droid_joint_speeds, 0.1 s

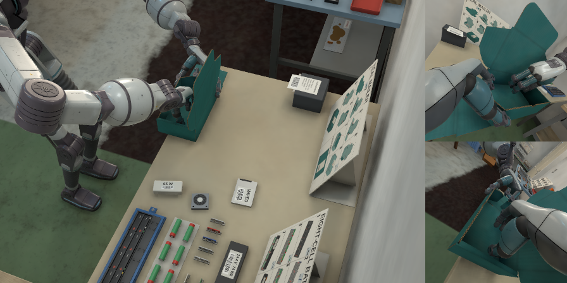R joints 115 40 -124 105 107 -23 -45, 641 -51 871, 15 1 -99, 0 100 1, 55, tips 22 20 154, 30 96 154, 6 95 155. L joints 30 46 -32 110 76 -28 34, 617 91 872, -4 -87 -50, -100 6 -4, 93, tips 25 10 152, 30 -52 80, 7 -156 151. Torso joints 501. Base. Camera 1212 -1196 2352, -23 57 -79, 94 34 -3

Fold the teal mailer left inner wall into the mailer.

[0.00, 0.00, 0.00, 0.00, 0.00, 0.00, 0.00, 0.54, 0.000, 0.000, 0.000, 0.000, 0.000, 0.000, 0.000, 0.000, 0.000, 0.00, 0.00, 0.00, 0.00, 0.00, 0.00, 0.00, 0.04, 0.009, 0.105, -0.031, 0.000, 0.000, 0.000, 0.005, -0.149, -0.080, 0.000, 0.000, 0.000, 0.00]
